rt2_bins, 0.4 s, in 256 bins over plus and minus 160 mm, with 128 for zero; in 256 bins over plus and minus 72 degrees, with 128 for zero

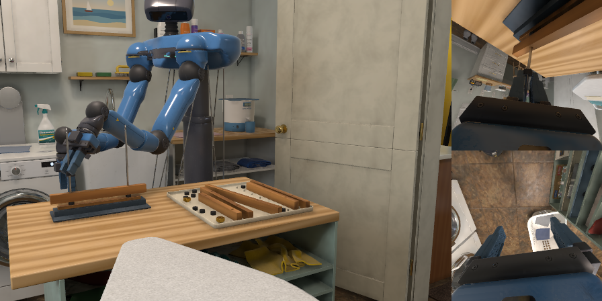R 562 -18 816, 0 0 -100, 7 100 0, 94. L 722 425 988, 60 30 -74, -45 90 0, 17. Base. Camera 1192 1666 1245, -66 -73 -16, -74 67 0

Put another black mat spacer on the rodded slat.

0 128 128 128 128 128 128 0 128 128 89 128 128 128 180 128 128 128
